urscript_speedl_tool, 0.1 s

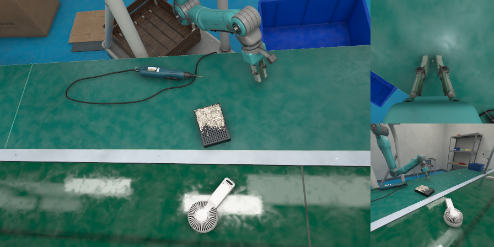R 130 919 583, 23 93 -30, -79 0 -62, 16. Camera 955, -15 90 40, 99 17 0

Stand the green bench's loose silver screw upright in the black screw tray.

speedl(in_tool([-0.002, 0.000, 0.016, 0.00, 0.00, 0.00]), a=5)
rq_move(213)
